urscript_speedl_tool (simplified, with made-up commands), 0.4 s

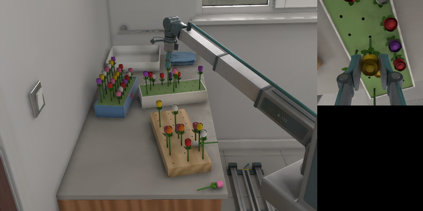R 27 763 1806, -10 99 2, 17 0 99, 25. Base. Camera 983, -2 49 87, 100 3 0

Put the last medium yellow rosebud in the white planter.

speedl(in_tool([-0.003, 0.000, 0.055, 0.00, 0.00, 0.00]), a=5)
rq_move(197)
set_base([0.000, 0.000, 0.000])
